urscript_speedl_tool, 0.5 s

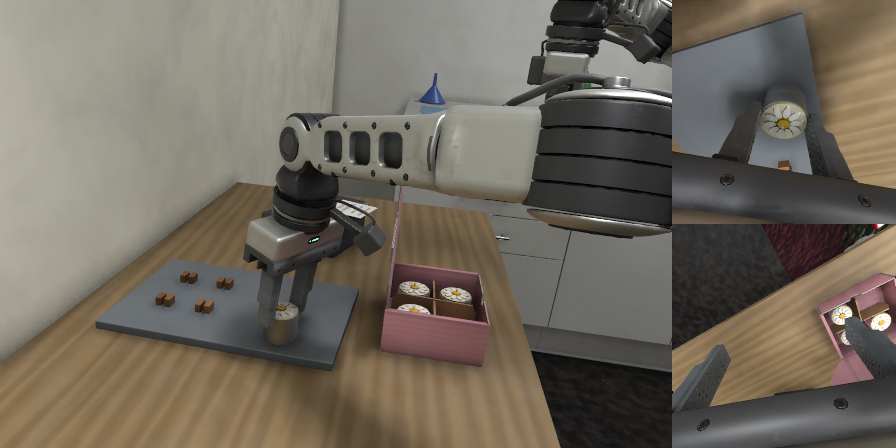R 303 131 724, 0 100 0, -43 0 -90, 110. L -40 320 567, -13 99 11, -64 0 -77, 43. Base. Camera 374, 3 35 94, 100 -7 0

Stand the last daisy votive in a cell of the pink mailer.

speedl(in_tool([0.000, 0.000, 0.000, 0.00, 0.00, 0.00]), a=5) # right
rq_move(0) # right
speedl(in_tool([0.026, 0.017, -0.093, -0.01, 0.00, -0.07]), a=5) # left
rq_move(161) # left
set_base([0.000, 0.000, 0.000])
